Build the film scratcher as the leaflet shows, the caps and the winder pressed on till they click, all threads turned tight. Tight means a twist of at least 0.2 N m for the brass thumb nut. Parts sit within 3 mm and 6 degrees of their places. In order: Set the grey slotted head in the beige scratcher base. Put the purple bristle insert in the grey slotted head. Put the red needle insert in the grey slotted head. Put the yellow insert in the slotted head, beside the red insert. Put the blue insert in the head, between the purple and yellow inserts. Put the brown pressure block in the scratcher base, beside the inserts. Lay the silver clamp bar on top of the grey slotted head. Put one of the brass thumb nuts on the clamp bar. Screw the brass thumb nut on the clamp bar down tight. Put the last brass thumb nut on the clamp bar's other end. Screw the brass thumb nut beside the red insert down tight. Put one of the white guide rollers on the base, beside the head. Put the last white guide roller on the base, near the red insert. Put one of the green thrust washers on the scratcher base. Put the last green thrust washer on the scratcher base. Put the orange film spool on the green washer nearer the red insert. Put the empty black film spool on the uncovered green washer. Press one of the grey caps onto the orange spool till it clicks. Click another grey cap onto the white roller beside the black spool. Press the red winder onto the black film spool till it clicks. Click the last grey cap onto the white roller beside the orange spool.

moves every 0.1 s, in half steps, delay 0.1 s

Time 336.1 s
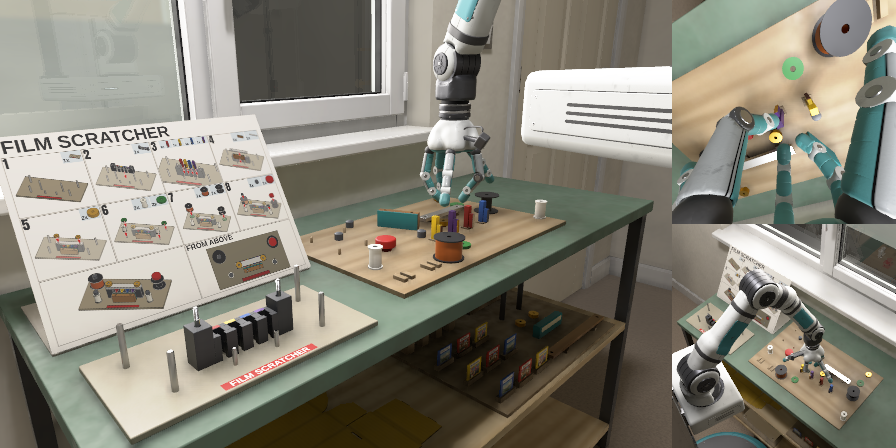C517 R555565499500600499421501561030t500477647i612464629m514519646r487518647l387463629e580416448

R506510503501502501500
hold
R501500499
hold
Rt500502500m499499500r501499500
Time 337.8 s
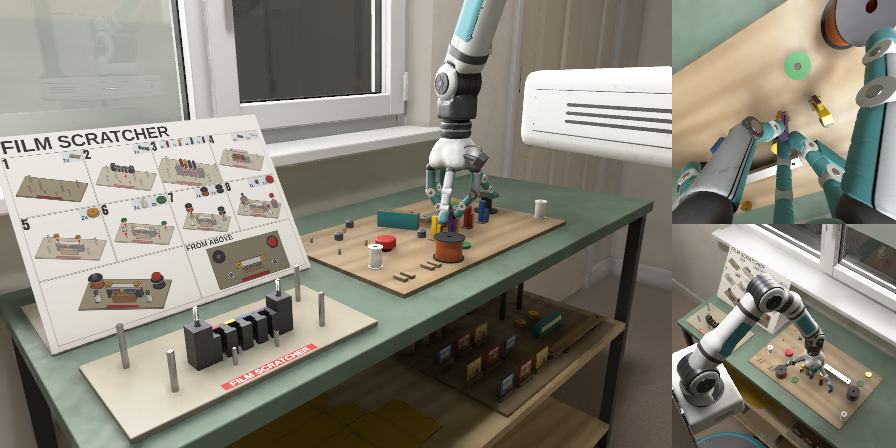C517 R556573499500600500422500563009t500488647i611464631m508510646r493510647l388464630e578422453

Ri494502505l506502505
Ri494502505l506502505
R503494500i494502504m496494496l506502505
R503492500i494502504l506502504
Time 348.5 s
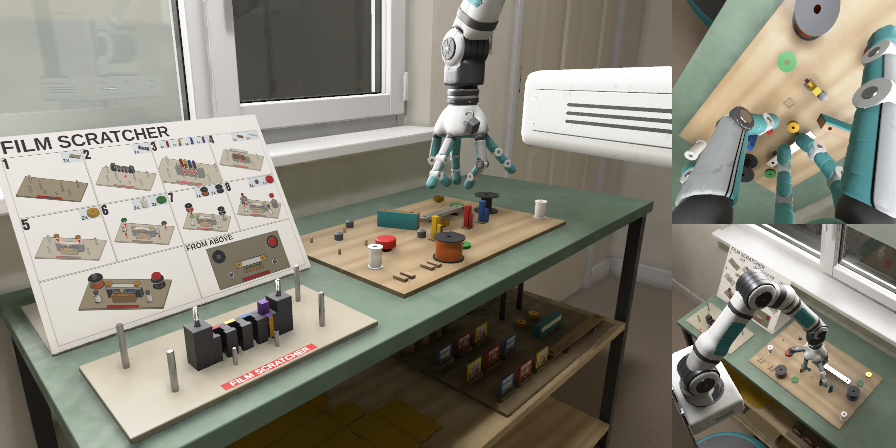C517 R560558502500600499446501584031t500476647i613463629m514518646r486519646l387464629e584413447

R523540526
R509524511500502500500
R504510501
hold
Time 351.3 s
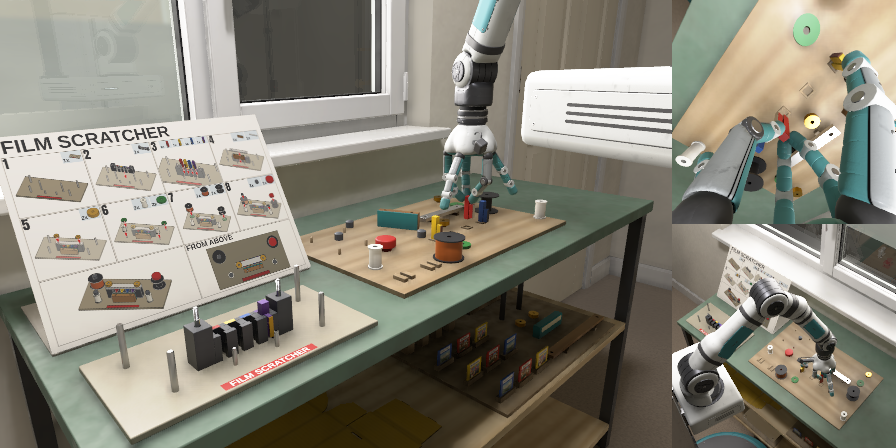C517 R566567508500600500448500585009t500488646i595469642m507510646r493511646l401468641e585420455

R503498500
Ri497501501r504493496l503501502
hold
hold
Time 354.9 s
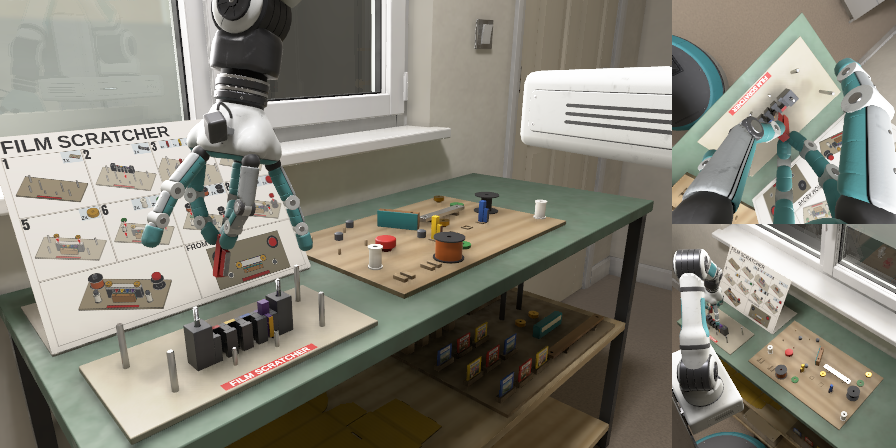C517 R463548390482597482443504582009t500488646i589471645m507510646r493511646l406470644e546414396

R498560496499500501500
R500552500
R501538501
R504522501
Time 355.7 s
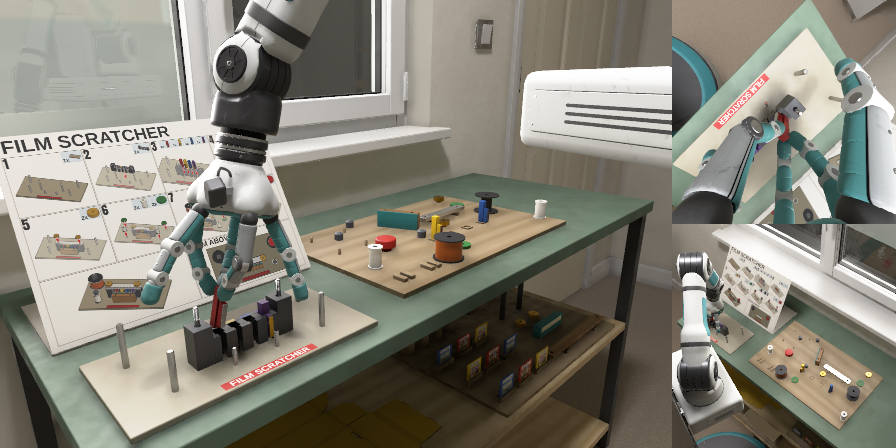C517 R462563389481596481443504582009t500488646i589471645m507510646r493511646l406470644e538423396

R503504500499506499500
R503504500
R503504500500502500500
R504502501
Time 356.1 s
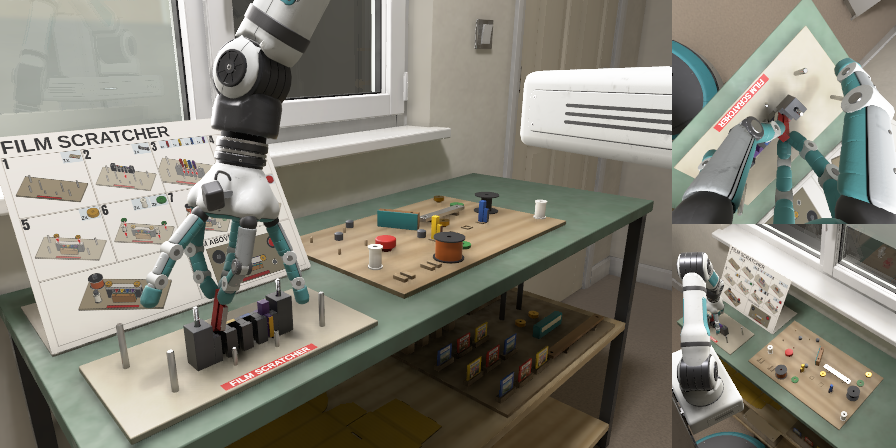C517 R462564389481596481445505583009t500488646i589471645m507510646r493511646l406470644e538424396

R506500503
R503502500504500496500
R498504496509500490500
R497504495
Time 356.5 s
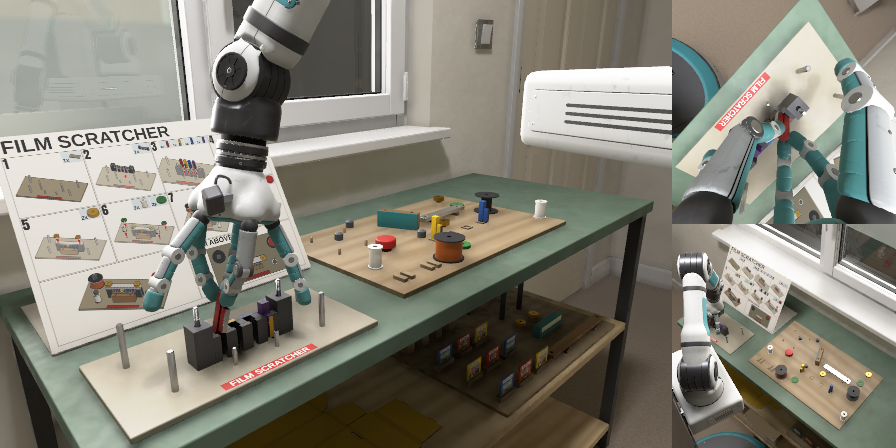C517 R462565389483597484445505584009t500488646i589471645m507510646r493511646l406470644e537424396

R500500497503500497500
hold
hold
R501498501t500509495m495495497r503493497
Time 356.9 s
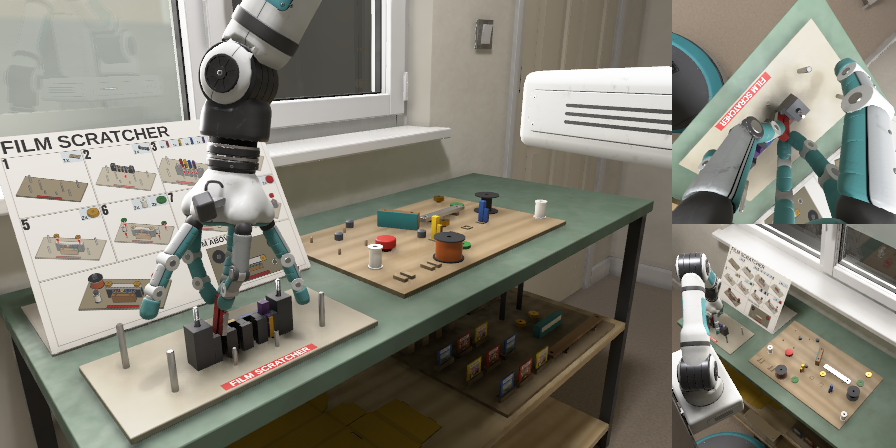C517 R462565389486598486445504584009t500488646i589471645m507510646r493511646l406470644e536425394

hold
hold
R503498503
hold
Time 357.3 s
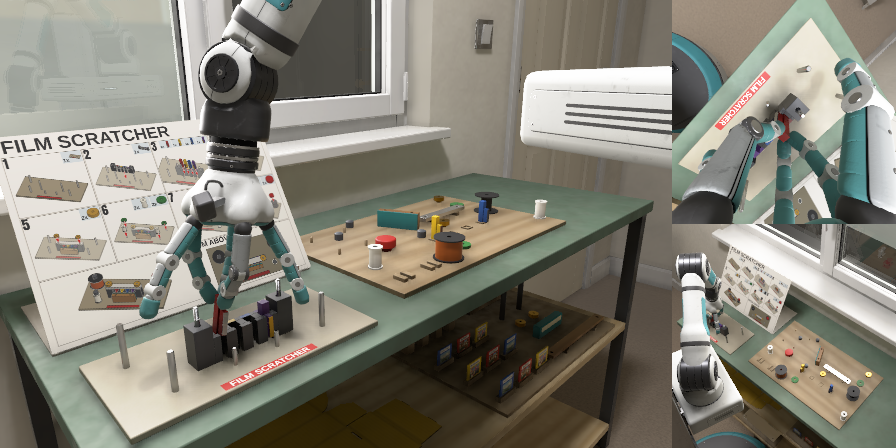C517 R462565389486598486445504584009t500488646i589471645m507510647r492511647l406470644e536425394

hold
hold
R497502492509500490500
R491504486517500481500
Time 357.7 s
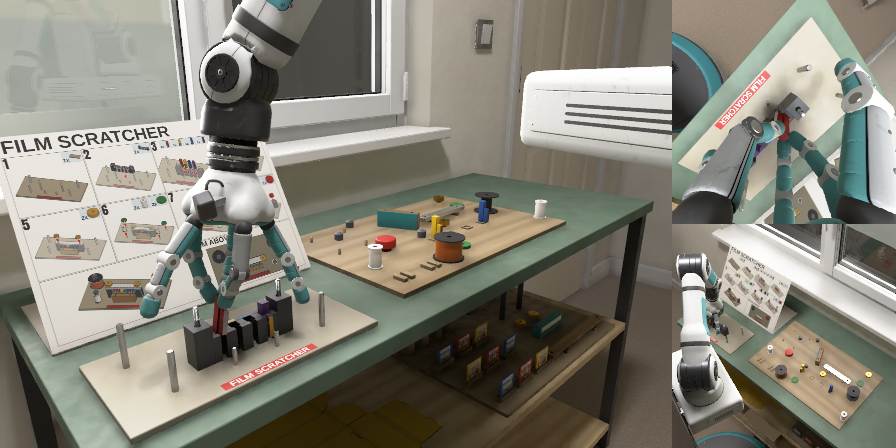C517 R462565389487598486446504584009t500488646i589471645m507510647r492511647l406470644e536425395

R489508488519500482500
R493514493515500486500
R498520496508500491500
R501524499
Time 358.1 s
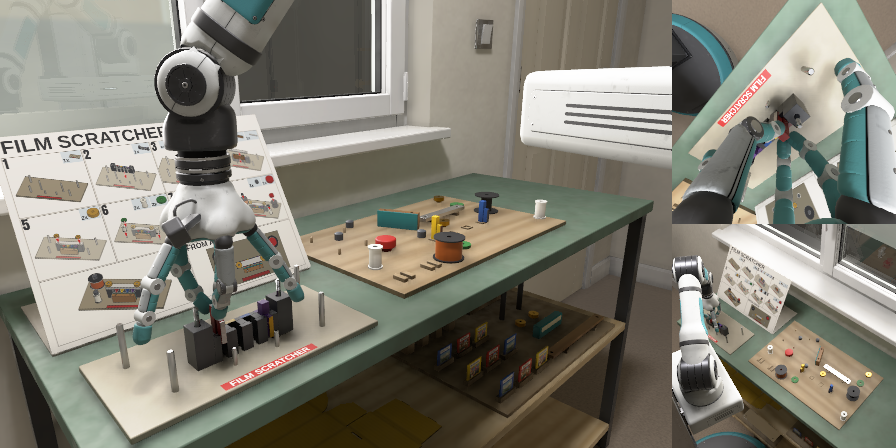C517 R460568387499600498446501584009t500488646i589471645m507510647r492510647l406470644e532431390

R503522500
R500512500
R501504501
R503500500
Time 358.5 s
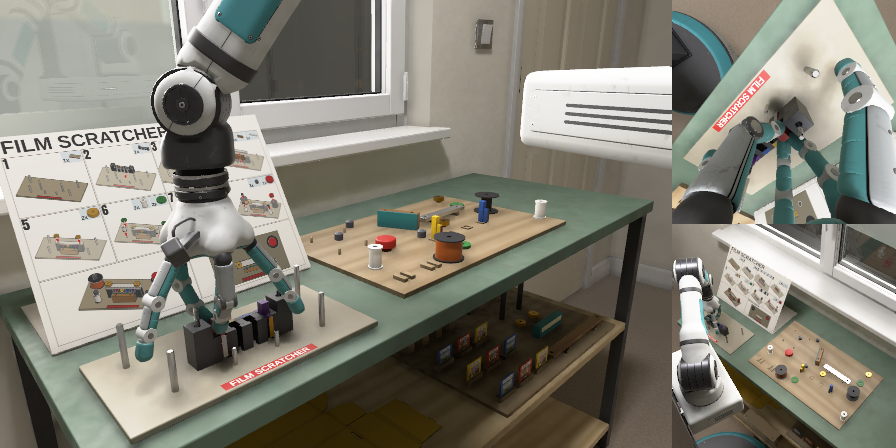C517 R460572387500600499446501584009t500488646i589471645m506510646r492510647l406470644e530435389

Rr504493495
hold
Rt500507497m497496497r503495497
R503498500t500502499m499498499r501498499
R503496500t500499500m500501500r500500501
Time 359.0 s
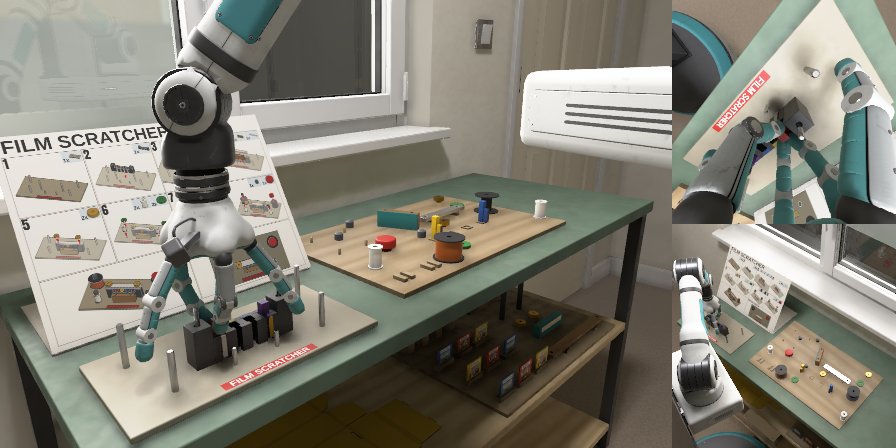C517 R460572387500600499446501584009t500488647i589471645m507510646r492510647l406470644e530435389

Rm500501500r500501500
Rm501501500r499501500
Rt500499500
Rt500497500m502502500r498502500
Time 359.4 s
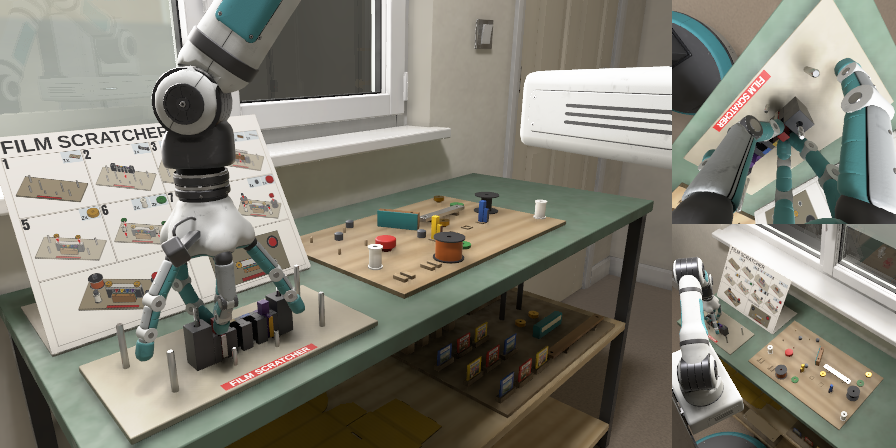C517 R460572387500600499446501584012t500486647i589471645m507512647r491512647l406470644e530435389

hold
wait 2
R501498499t500501500
hold
hold
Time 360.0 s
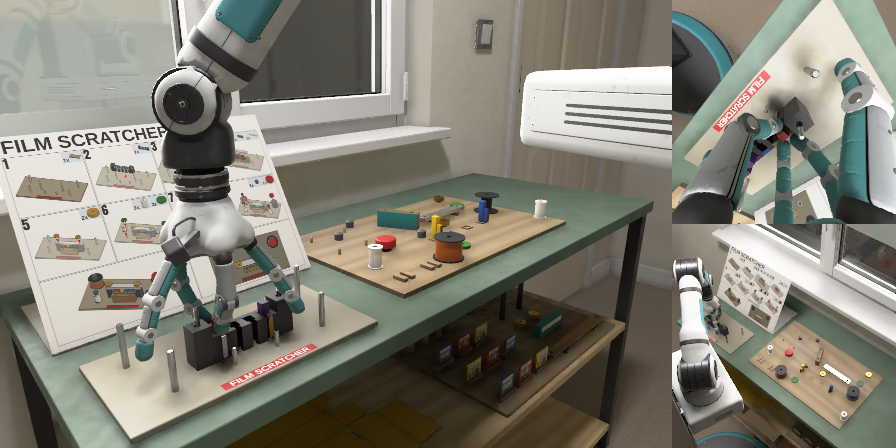C517 R460572387500600499446501584017t500484647i589471645m509514647r490514647l406470644e530435389

R503484500t500499500m501501500r500501500
R503466500t500495500i510497495m504504500r498503500l492497495
R503442500t500492500i513496492m506507500r496505500l490497493
R504426504i513496492m505505500l491497494
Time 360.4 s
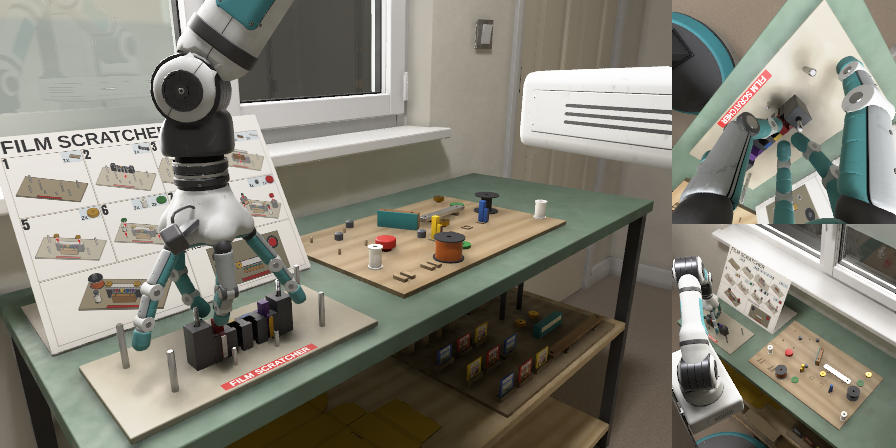C517 R460568387500600499446501584021t500482647i594470643m510515646r489515647l402468641e531433389

R515430516i512496491l490497492
R527444530m501500500l489496491
R544468550i507498495l493498494
R559486569l496499496
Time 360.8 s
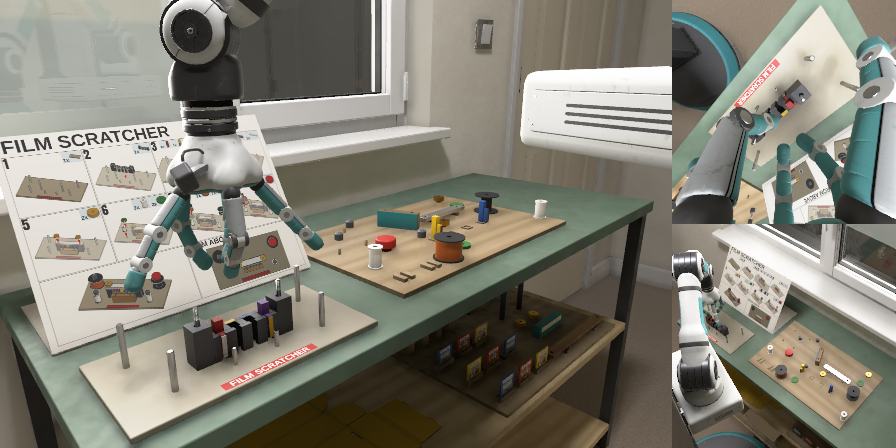C517 R464554392500600499446501584031t500476647i607465633m514519647r486519647l391465633e538423391

R573496587i503499497r500500499l496499496
R580498596503500500500i503499498l496499496
R583500599l496499496
R585498600
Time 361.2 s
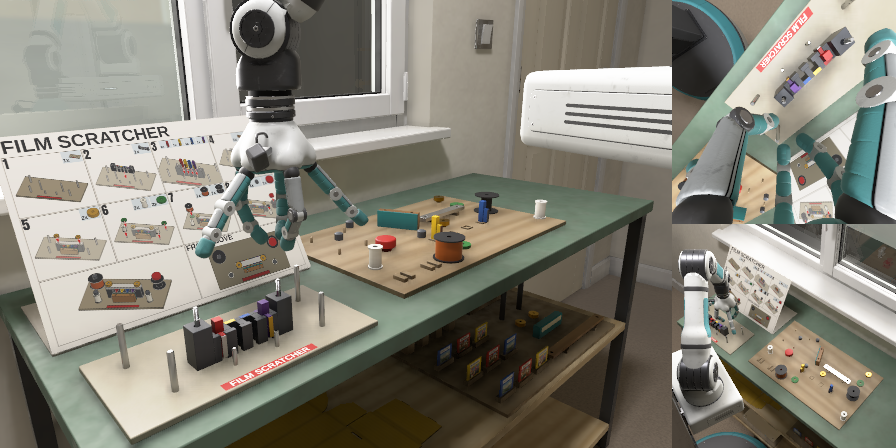C517 R479554411500600499446500584031t500476647i612464630m514519646r486518646l390465632e545415399

R585498600501502499500l496498496
R586498599
R586498599
R585498600
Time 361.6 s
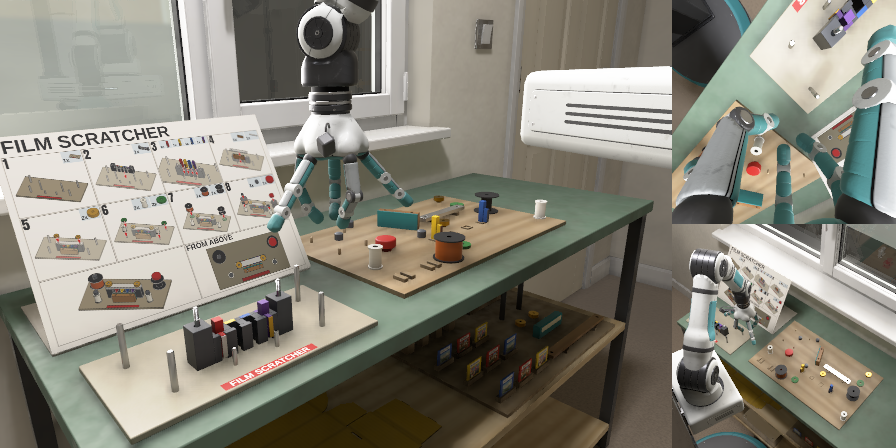C517 R498554433500600499446501584031t500476647i613464629m514519646r486519646l389464631e554410410

R585498600
R586498599
R585498600
R585500600503502500500
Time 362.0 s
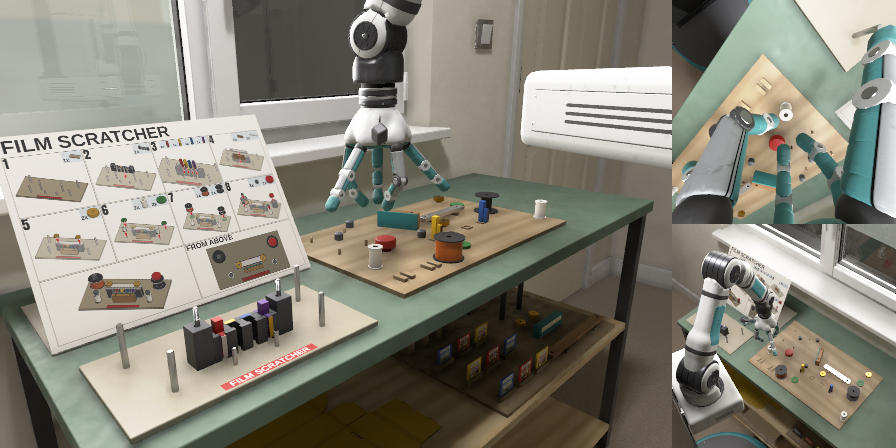C517 R516554455500600499446501584031t500476647i613464629m514519646r486519646l388463630e563407421

R585502600
R583504599
R579518592
R571534582
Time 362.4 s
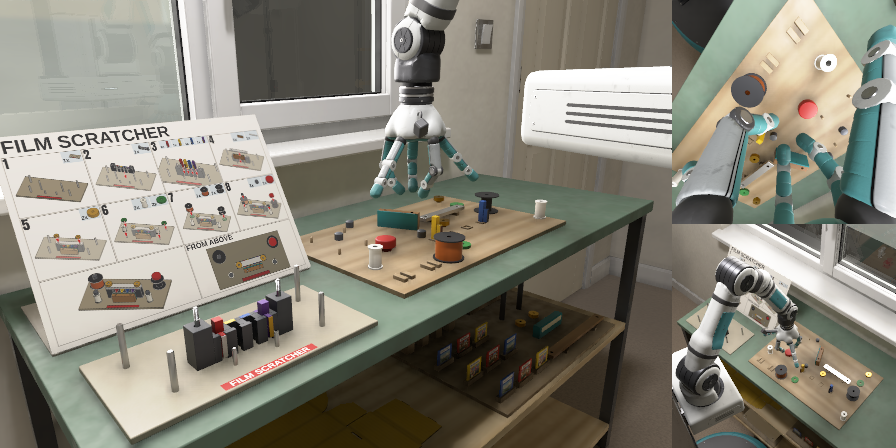C517 R534555477499600500447500585031t500476647i613464629m514519646r486519646l388463630e571408431

R555546565
R539550546
R523540528
R511524512
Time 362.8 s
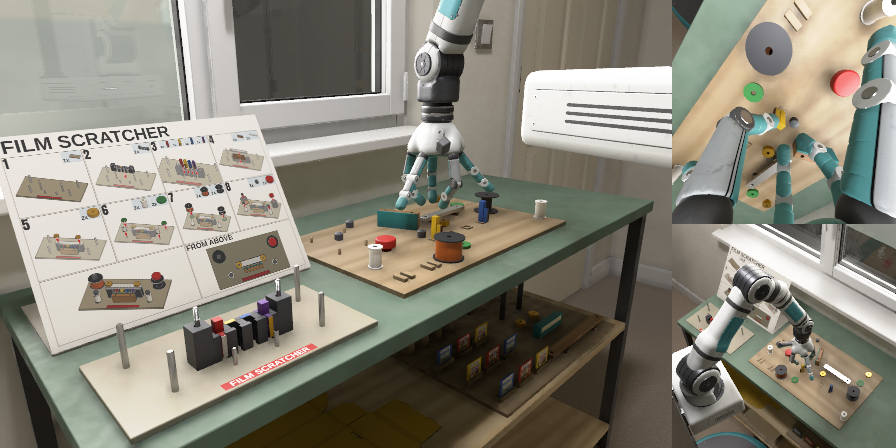C517 R545565489500600500447500585031t500476647i613464629m514519646r486519646l388463630e574415443

R504510504
hold
R501498499
hold
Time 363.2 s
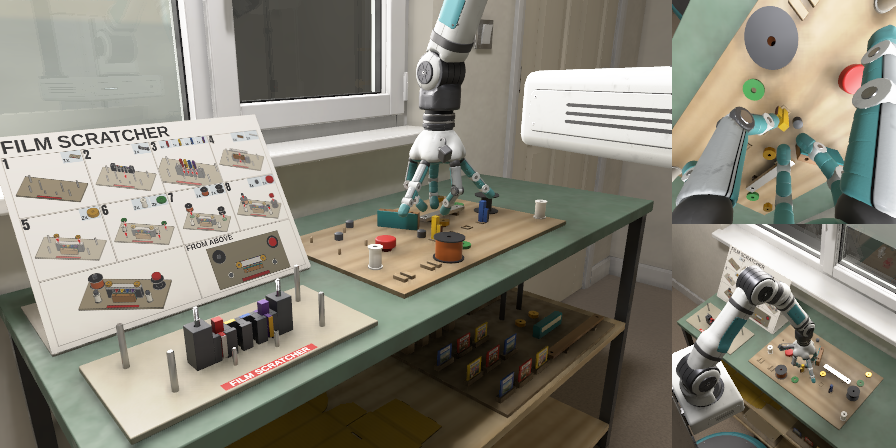C517 R545567491500600500447500585031t500476647i613464629m514519646r486519646l388463630e573417446

hold
hold
R503504500t500504500m498498500r502498500l499500499
R503510500t500506500m497496500r503497500
R503518500
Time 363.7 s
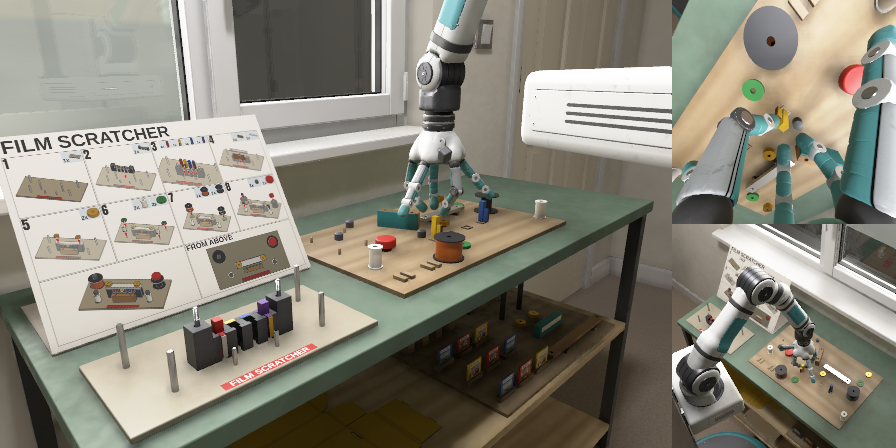C517 R545568491500600500447500585028t500478647i613464629m513518647r487518646l388464630e573417446

R501520499t500506500m497496500r503497500
R501516499500502500500t500506500m497496500r503496500
R501508499t500506500m497496500
R503504500t500506500m497496500r503496500
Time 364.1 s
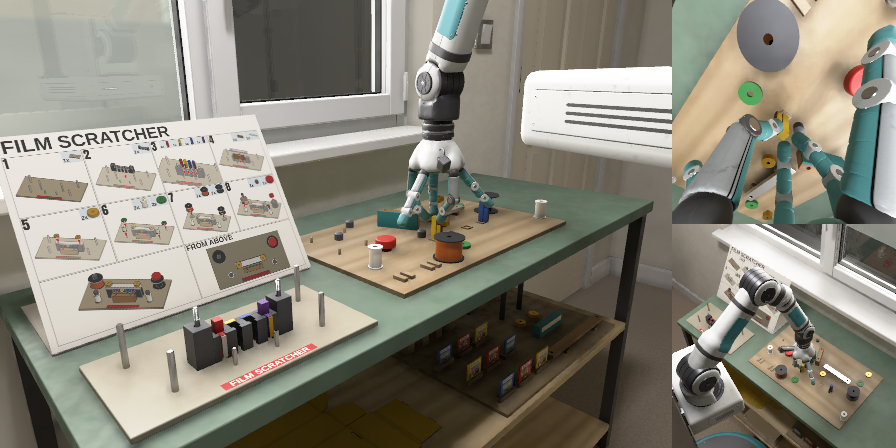C517 R545572491500600500448500585016t500486647i613464629m510514647r490514647l389464631e572420448

Rt500506500m497496500r503496500
Rt500501500m499499500r500499500
Rt500504497i499500501m497497497r502497498l499500499
Rt500507495i496501503m496494496r503495496l501501501
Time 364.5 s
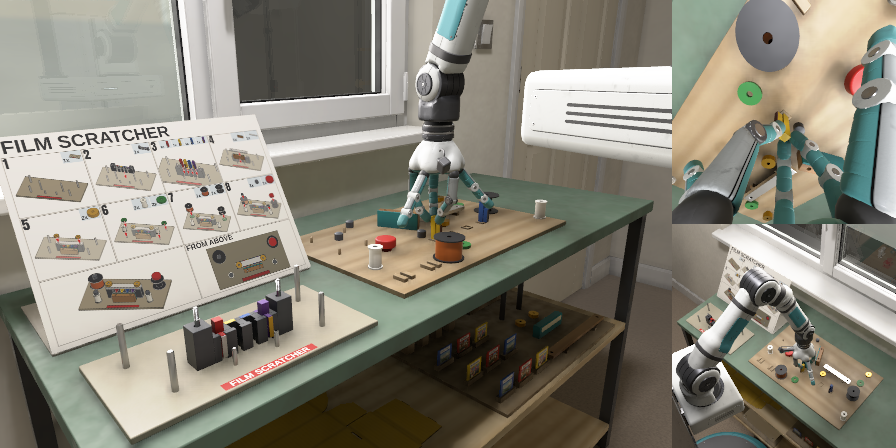C517 R545572491500600500448500585012t500489648i613464629m509512648r491512647l389464631e572421448

Rt500510494i494502505m495493495r505494495l505502504
Ri494502505l507502505
Ri494502505l506502505
R501494499i494502505r503494497l503501502
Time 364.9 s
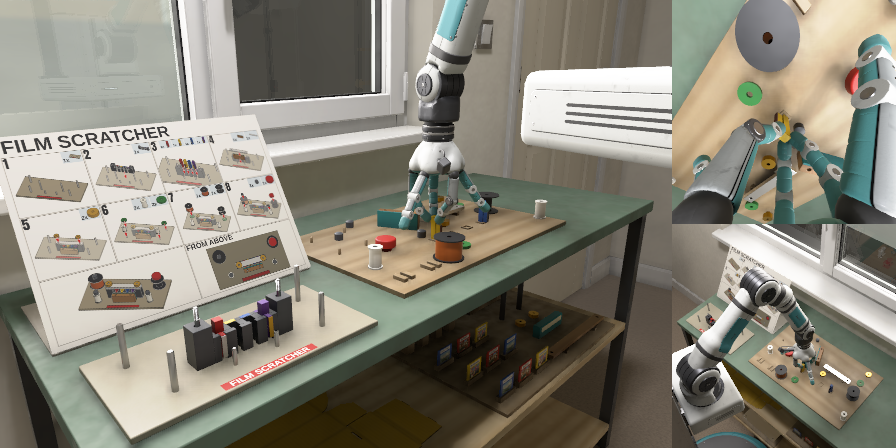C517 R545573491500600500448500585009t500490647i607465634m508511646r492512646l398467638e572421448

R501492499i494502505
R501486499i494502504
R503480500i494502504l503501502
R503474500l505501503
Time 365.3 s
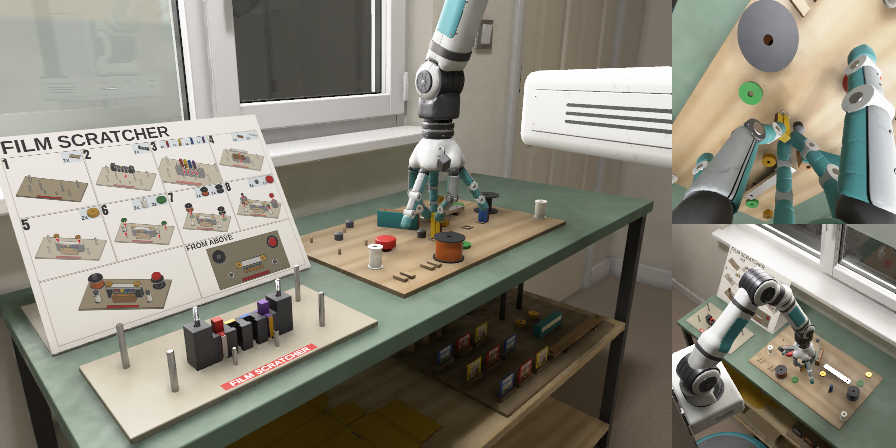C517 R545571490500600500448500585010t500490647i600468640m508511646r492512646l400468639e572420448

R503476500i496501503
R503486497
Ri498500501l502501501
R501498499i503499498l502501501
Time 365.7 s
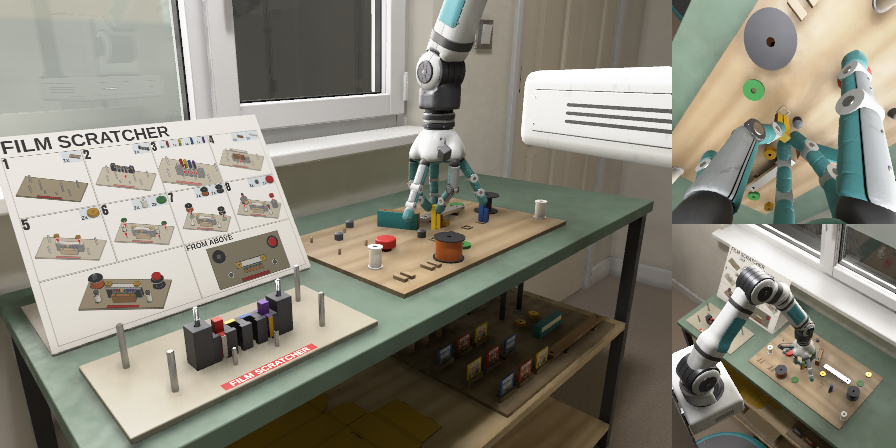C517 R545567490500600500448500585010t500490647i596469643m508511646r492512646l404469642e573417446

hold
R503496500i502500499l502501501
R503484500i501500499l502501501
R503468500
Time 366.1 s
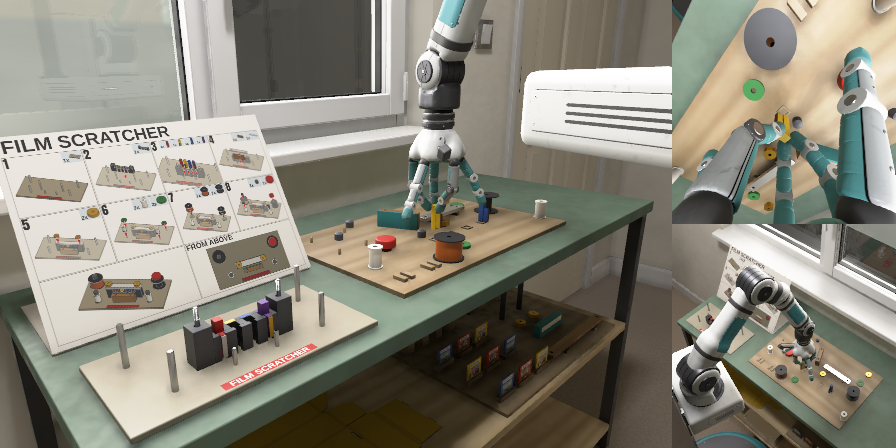C517 R545567491500600500448500585010t500490647i598468641m508511646r492512646l407470643e573417445

R500442497l502501501
R497420492i498500501l502500501
R485414478i496501502
R472426462
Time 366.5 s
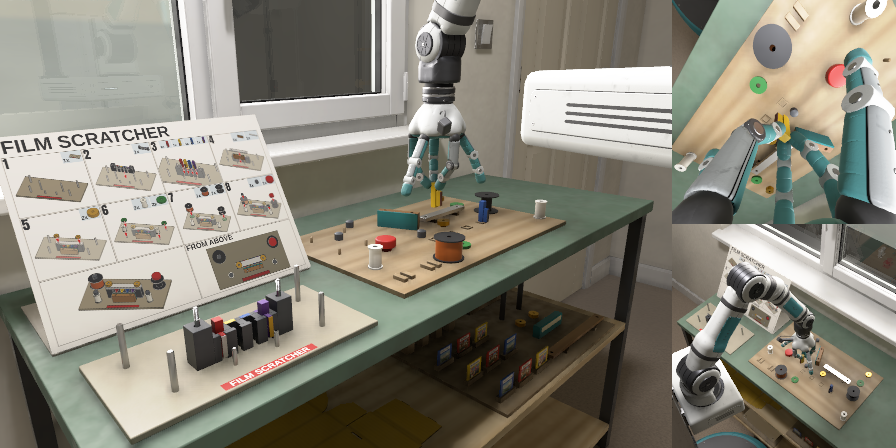C517 R544553489500600501448499585010t500490647i598468641m508511646r492512646l409470644e577410439

R456452442
R440478423497500500500i497501502m496493496
R428492409496500502500
R422496401497502503500
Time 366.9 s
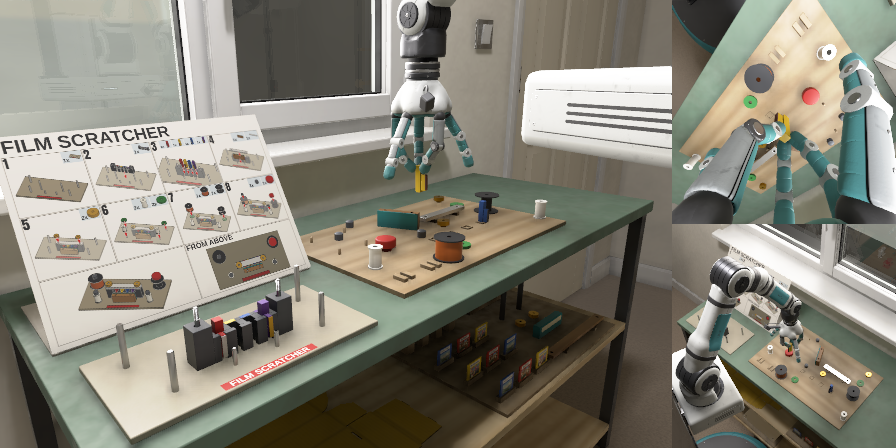C517 R533544475500600500448500585009t500490647i593470643m508511646r492512646l409470645e577403428

R422498398496502504500
R421498397495500506500i500500499
R419498398495500506500
R419500398495502506500
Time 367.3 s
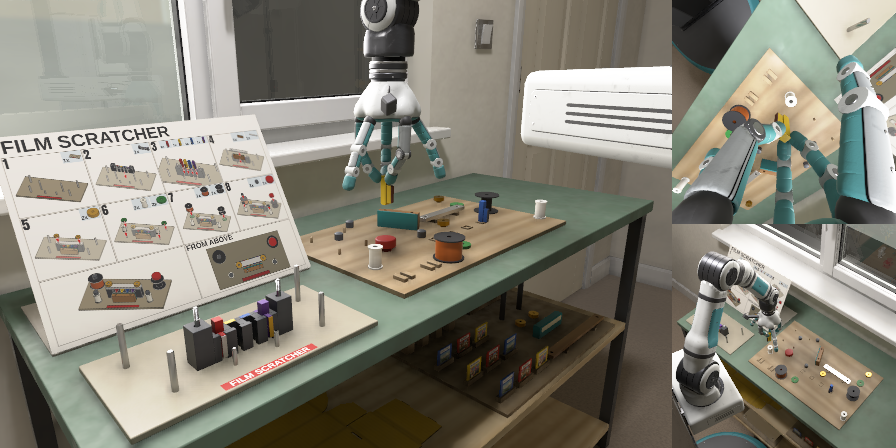C517 R515544453498600498448501586009t500490647i592470644m508511646r492512646l409470645e570402419

R421500397493502507500i497501501
R419498398492500509500
R419498398492500509500
R419498398492502509500
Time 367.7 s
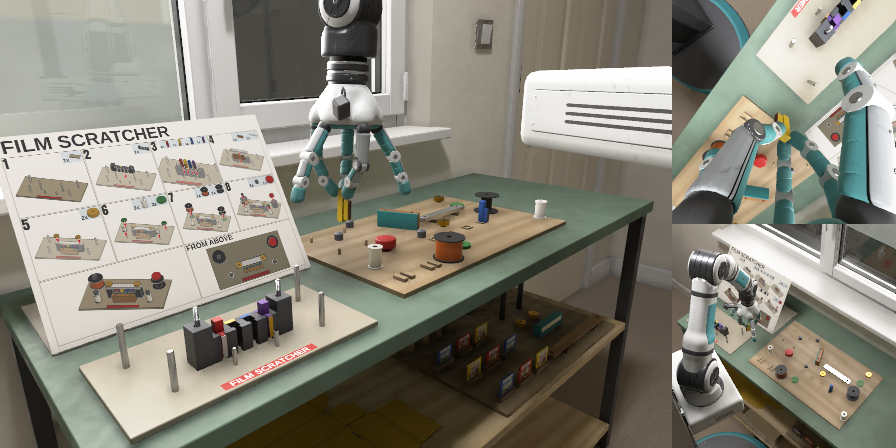C517 R497544431493600494449502586009t500490647i589471645m508511646r492512646l409470645e563403411

R419498398491502510500
R419498398489502512500
R424500402489500512500
R427500411491500510500
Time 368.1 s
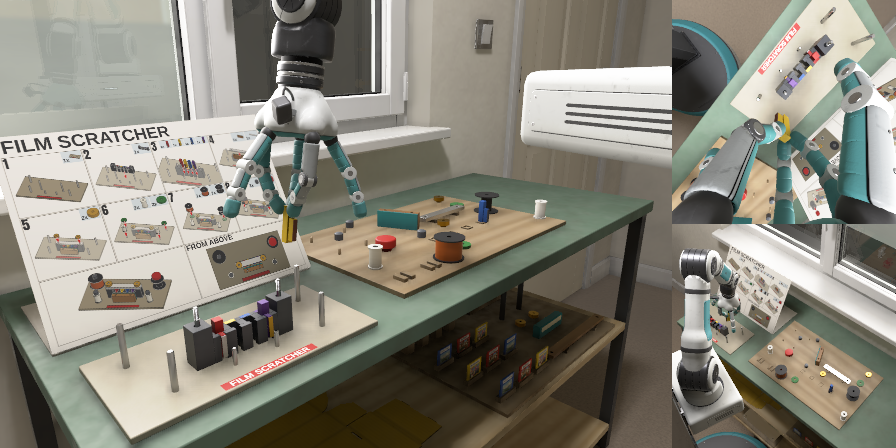C517 R479544409487598488450504587009t500490647i589471645m508511646r492512646l409470645e556407403

R442510427491500510500
R457522446492502509500
R474540469
R486554485497500503500
